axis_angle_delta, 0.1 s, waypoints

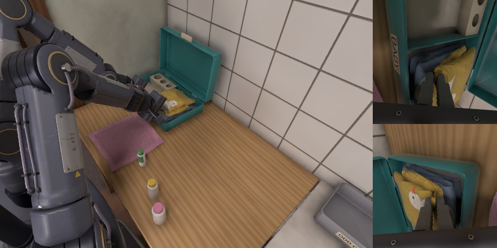R 556 104 76, 69 10 -71, -72 7 -69, 6. L 567 205 75, 65 -24 -72, 72 -8 68, 6. Base. Camera 125 -417 670, 52 48 -71, 70 -72 3

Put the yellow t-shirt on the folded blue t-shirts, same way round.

right position: -0.2 0.1 -0.4; rotation: -0.16 -0.99 -0.05 0.2; gripper: 0.5
left position: -0.2 0.0 -0.5; gripper: 0.5
base: 0.0 0.0 0.0
